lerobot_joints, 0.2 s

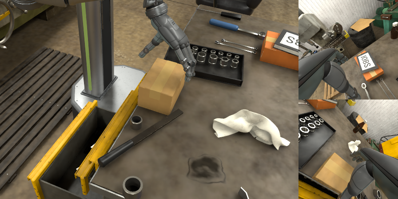R joints -10 69 126 44 -72 31, 444 -553 971, -11 -17 -98, 99 -2 -11, 114, tips 19 -30 140, 27 141 141, 5 135 148, -16 136 142, -41 139 110. L joints 64 -16 91 -18 -116 17, 708 -43 1210, 0 0 -100, -100 0 0, 114, tips 18 13 147, 25 -124 148, 5 -124 149, -15 -125 145, -33 -123 122. Torso joints 824. Camera 629 -1291 1516, -22 70 -68, 93 36 7
{"right_j1.pos": -9.7, "right_j2.pos": 69.4, "right_j3.pos": 125.8, "right_j4.pos": 43.8, "right_j5.pos": -72.2, "right_j6.pos": 30.8, "right_grip.pos": 100, "right_thumb_x.pos": 19.4, "right_thumb_y.pos": -30.0, "right_thumb_z.pos": 139.9, "right_index_x.pos": 26.8, "right_index_y.pos": 141.5, "right_index_z.pos": 140.6, "right_middle_x.pos": 4.6, "right_middle_y.pos": 135.2, "right_middle_z.pos": 148.2, "right_ring_x.pos": -15.9, "right_ring_y.pos": 135.9, "right_ring_z.pos": 141.8, "right_little_x.pos": -40.7, "right_little_y.pos": 138.9, "right_little_z.pos": 110.5, "left_j1.pos": 64.2, "left_j2.pos": -16.0, "left_j3.pos": 90.5, "left_j4.pos": -18.1, "left_j5.pos": -115.6, "left_j6.pos": 16.9, "left_grip.pos": 100, "left_thumb_x.pos": 17.9, "left_thumb_y.pos": 12.6, "left_thumb_z.pos": 147.0, "left_index_x.pos": 25.1, "left_index_y.pos": -124.1, "left_index_z.pos": 148.4, "left_middle_x.pos": 4.8, "left_middle_y.pos": -124.5, "left_middle_z.pos": 149.1, "left_ring_x.pos": -14.9, "left_ring_y.pos": -125.3, "left_ring_z.pos": 144.6, "left_little_x.pos": -33.4, "left_little_y.pos": -122.9, "left_little_z.pos": 122.4, "t1.pos": 823.6}

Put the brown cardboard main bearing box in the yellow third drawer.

{"right_j1.pos": -9.7, "right_j2.pos": 65.8, "right_j3.pos": 124.2, "right_j4.pos": 41.6, "right_j5.pos": -72.4, "right_j6.pos": 28.0, "right_grip.pos": 100, "right_thumb_x.pos": 19.4, "right_thumb_y.pos": -30.1, "right_thumb_z.pos": 139.9, "right_index_x.pos": 26.8, "right_index_y.pos": 142.8, "right_index_z.pos": 139.8, "right_middle_x.pos": 4.7, "right_middle_y.pos": 134.6, "right_middle_z.pos": 148.1, "right_ring_x.pos": -15.9, "right_ring_y.pos": 136.1, "right_ring_z.pos": 141.7, "right_little_x.pos": -40.6, "right_little_y.pos": 139.0, "right_little_z.pos": 110.4, "left_j1.pos": 64.2, "left_j2.pos": -16.0, "left_j3.pos": 90.5, "left_j4.pos": -18.1, "left_j5.pos": -115.6, "left_j6.pos": 16.9, "left_grip.pos": 100, "left_thumb_x.pos": 17.9, "left_thumb_y.pos": 12.6, "left_thumb_z.pos": 147.0, "left_index_x.pos": 25.1, "left_index_y.pos": -124.1, "left_index_z.pos": 148.4, "left_middle_x.pos": 4.8, "left_middle_y.pos": -124.5, "left_middle_z.pos": 149.1, "left_ring_x.pos": -14.9, "left_ring_y.pos": -125.3, "left_ring_z.pos": 144.6, "left_little_x.pos": -33.4, "left_little_y.pos": -122.9, "left_little_z.pos": 122.4, "t1.pos": 823.5}
